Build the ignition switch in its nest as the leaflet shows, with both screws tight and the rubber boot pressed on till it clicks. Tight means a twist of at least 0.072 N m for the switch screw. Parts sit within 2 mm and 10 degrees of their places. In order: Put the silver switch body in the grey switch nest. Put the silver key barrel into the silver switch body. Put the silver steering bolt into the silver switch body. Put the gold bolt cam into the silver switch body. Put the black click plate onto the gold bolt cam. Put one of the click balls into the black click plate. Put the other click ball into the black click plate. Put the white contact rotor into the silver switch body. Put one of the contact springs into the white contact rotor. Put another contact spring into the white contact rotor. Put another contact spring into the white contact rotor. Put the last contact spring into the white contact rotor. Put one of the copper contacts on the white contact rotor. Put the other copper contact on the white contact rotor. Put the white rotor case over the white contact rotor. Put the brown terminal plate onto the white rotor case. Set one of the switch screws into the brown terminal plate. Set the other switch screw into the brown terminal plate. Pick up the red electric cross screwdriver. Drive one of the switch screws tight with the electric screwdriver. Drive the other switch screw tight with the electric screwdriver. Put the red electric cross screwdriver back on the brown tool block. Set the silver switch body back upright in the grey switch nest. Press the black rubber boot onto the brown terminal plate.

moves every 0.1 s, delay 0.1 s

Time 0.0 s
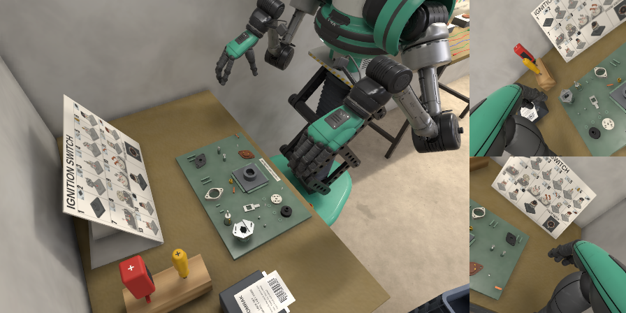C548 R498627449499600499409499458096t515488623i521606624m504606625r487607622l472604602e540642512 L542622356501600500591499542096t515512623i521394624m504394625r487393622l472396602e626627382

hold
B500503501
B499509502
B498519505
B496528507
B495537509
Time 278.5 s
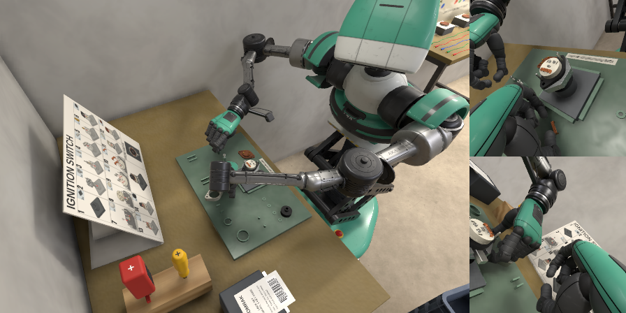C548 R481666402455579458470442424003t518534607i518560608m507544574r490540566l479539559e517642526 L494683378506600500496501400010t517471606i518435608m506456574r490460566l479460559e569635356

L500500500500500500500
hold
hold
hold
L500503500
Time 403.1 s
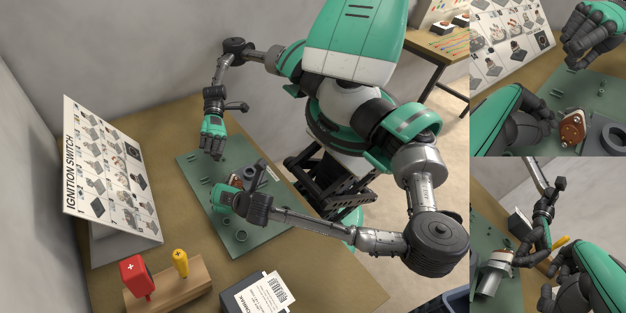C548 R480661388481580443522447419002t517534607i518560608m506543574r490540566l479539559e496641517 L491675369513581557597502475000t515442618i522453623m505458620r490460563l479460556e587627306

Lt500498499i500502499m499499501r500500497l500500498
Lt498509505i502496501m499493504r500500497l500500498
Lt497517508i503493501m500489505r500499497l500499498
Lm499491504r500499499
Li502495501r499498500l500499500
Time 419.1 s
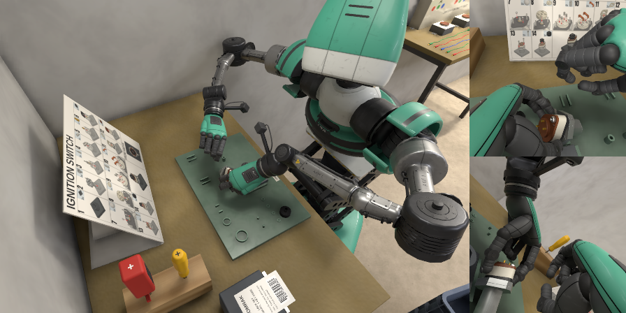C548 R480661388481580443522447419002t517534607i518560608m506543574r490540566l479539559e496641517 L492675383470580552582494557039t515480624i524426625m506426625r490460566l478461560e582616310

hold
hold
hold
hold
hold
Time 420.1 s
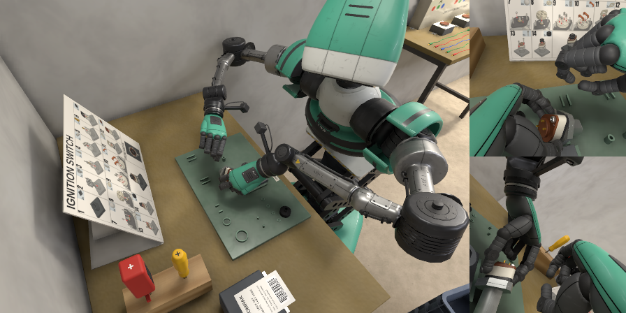C548 R480661388481580443522447419002t517534607i518560608m506543574r490540567l479539559e496641517 L492675383470580552582494557039t515480624i524426625m506426625r490460566l478461560e582616310

hold
hold
hold
hold
hold
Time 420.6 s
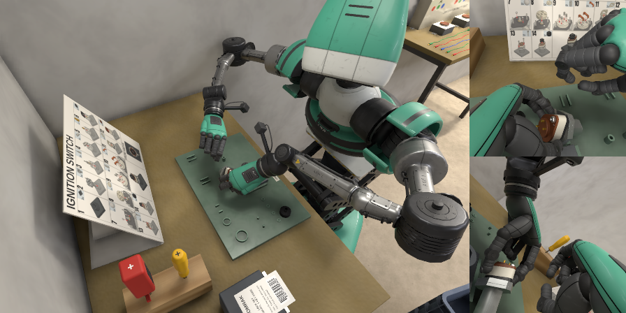C548 R480661388481580443522447419002t517534607i518560608m506543574r490540567l479539559e496641517 L492675383470580552582494557039t515480624i524426625m506426625r490460566l478461560e582616310

hold
hold
hold
hold
hold
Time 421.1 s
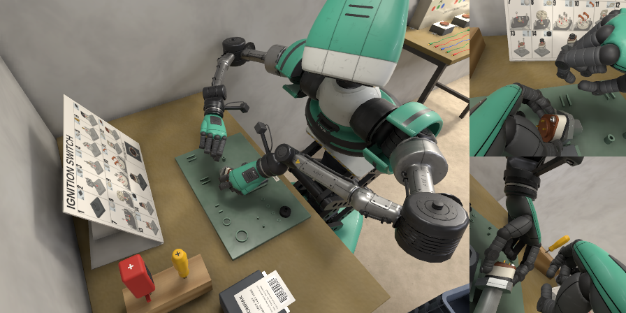C548 R480661388481580443522447419002t517534607i518560608m506543574r490540567l479539559e496641517 L492675383470580552582494557039t515480624i524426625m506426625r490460566l478461560e582616310

hold
hold
hold
hold
hold
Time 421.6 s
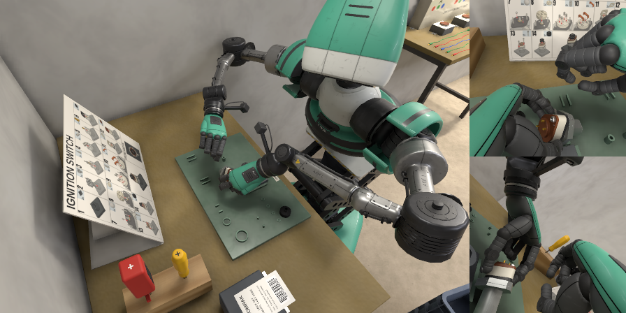C548 R480661388481580443522447419002t517534607i518560608m506543574r490540567l479539559e496641517 L492675383470580552582494557039t515480624i524426625m506426625r490460566l478461560e582616310

hold
hold
hold
hold
hold
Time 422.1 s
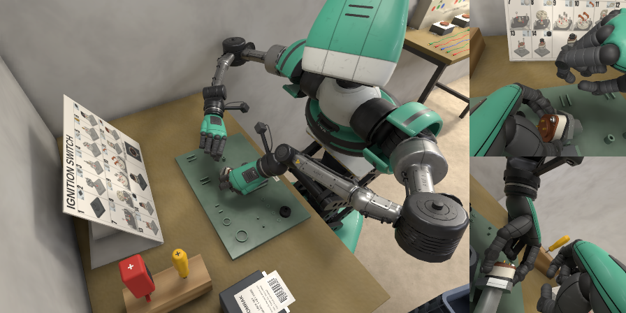C548 R480661388481580443522447419002t517534607i518560608m506543574r490540567l479539559e496641517 L492675383470580552582494557039t515480624i524426625m506426625r490460566l478461560e582616310

hold
hold
hold
hold
hold
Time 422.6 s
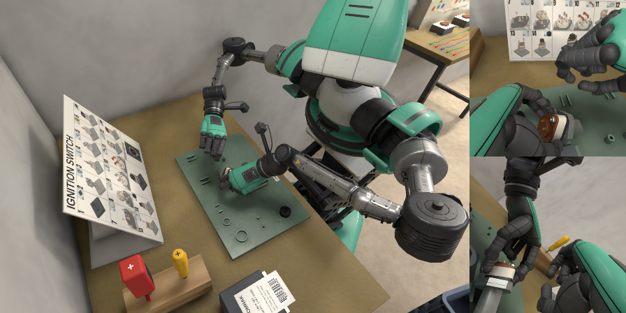C548 R480661388481580443522447419002t517534607i518560608m506543574r490540566l479539559e496641517 L492675383470580552582494557039t515480624i524426625m506426625r490460566l478461560e582616310

Lt500499500i500502500m500502500
Lt500496500
Lt500499500m500501500
Lt500496499i500503499m500502499
Lt500490498i499506499m500506498r500500497l501500498
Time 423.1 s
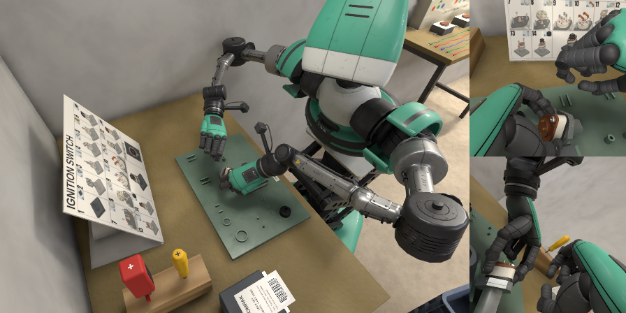C548 R480661388481580443522447419002t517534607i518560608m506543574r491540567l479539559e496641517 L492675383470580552582494557036t515479624i524428625m506428625r490460566l478461560e582616310

Lt501486498i499507499m500507498
Lt501489498r500500497l501499497
Lt500492499i499503499m500504499r500500497
Lt499495499r500500497l501499498
Lt498497500i499500500m501502500r500500497l500500498
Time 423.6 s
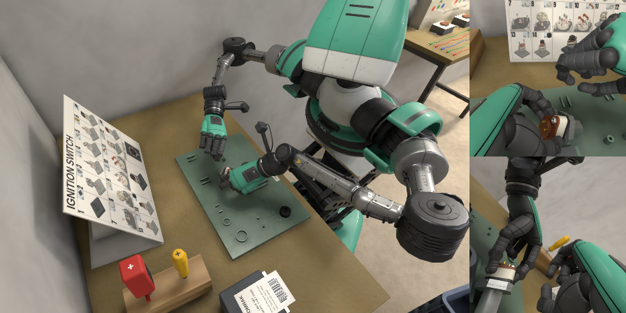C548 R480661388481580443522447419002t517534607i518560608m506543574r490540567l479539559e496641517 L493674383469580552582494557031t518476624i524431625m505429625r490460561l479460556e583616310

Lt498498500r500499498l500500498
Lt498498500
Lt499498499i500501500m500501499r499499501l501500500
Lt499499500i500501500r499500502l501500501
Lr500500503l501500502
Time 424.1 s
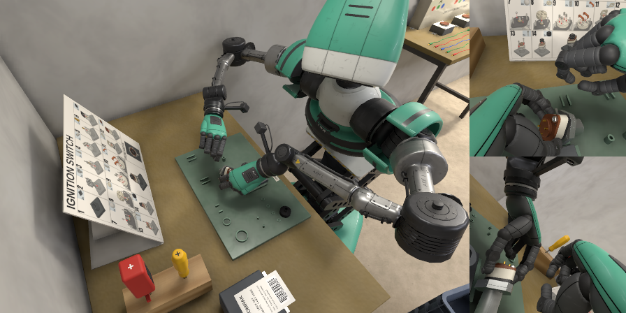C548 R480661388481580443522447419002t517534607i518560608m506543574r490540567l479539559e496641517 L492675383470580552582494557035t515478624i524428625m506428625r490459561l478460555e582616310

Li500501500
Lr500500502l501500502
Lm500500501
Lt500499500
Lr500500501
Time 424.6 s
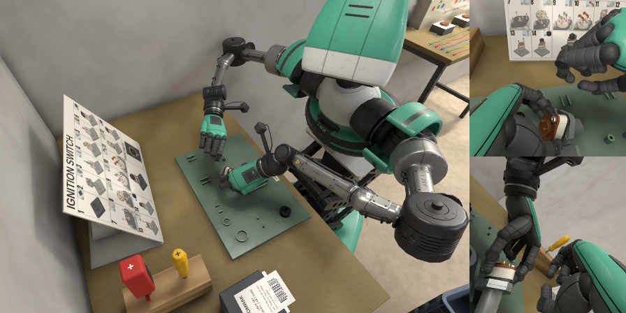C548 R480661388481580443522447419002t517534607i518560608m506543574r490540567l479539559e496641517 L492675383470580552582494557036t515479625i524428625m506428626r490459564l479460558e582616310

Li500501500l500501501
Lm500501499
hold
hold
hold
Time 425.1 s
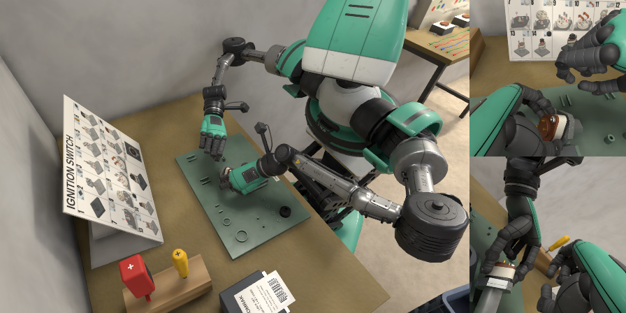C548 R480661388481580443522447419002t517534607i518560608m506543574r490540567l479539559e496641517 L492675383470580552582494557036t515479625i524428626m506428625r490460564l478461559e582616310

hold
hold
hold
hold
L500499501e500496500
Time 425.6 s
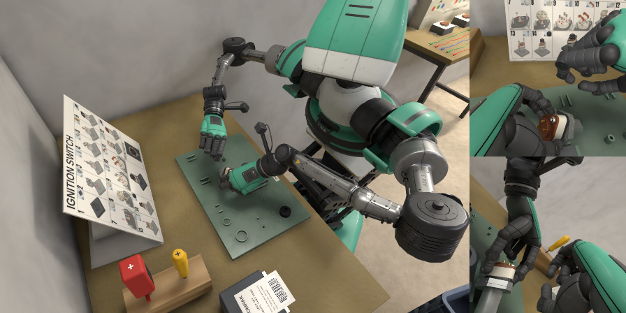C548 R480661388481580443522447419002t517534607i518560608m506543574r491540567l479539559e496641517 L492675383470580552582494557036t515479625i524428626m506428625r490460565l478461559e582616310

L500497501e500495501
L500496500r500500501
L500495500
hold
hold
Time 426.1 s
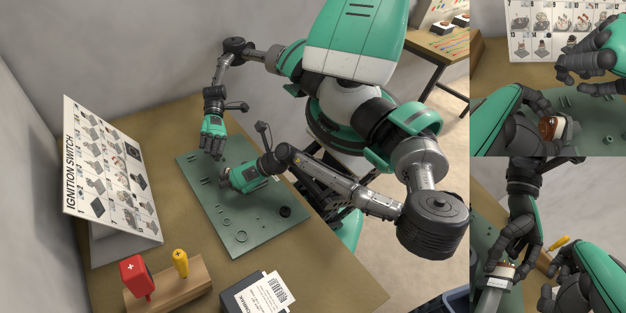C548 R480661388481580443522447418002t517534607i518560608m506543574r490540567l479539559e496641517 L492673383470580552582494557036t515479625i524429626m506427625r490460565l478461559e582615310

L500499500
hold
hold
hold
hold
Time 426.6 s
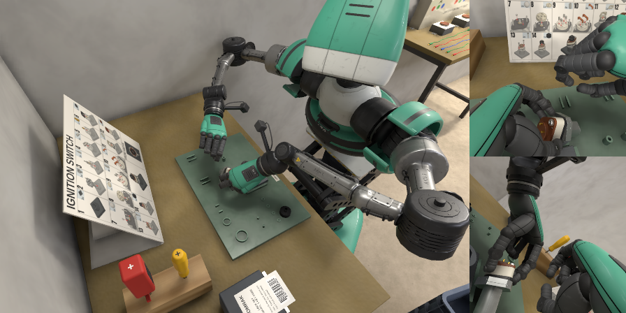C548 R480661388481580443522447419002t517534607i518560608m506543574r490540567l479539559e496641517 L492673383470580552582494557036t515479625i524429626m506427625r490460566l478461559e582614310

hold
hold
hold
hold
hold
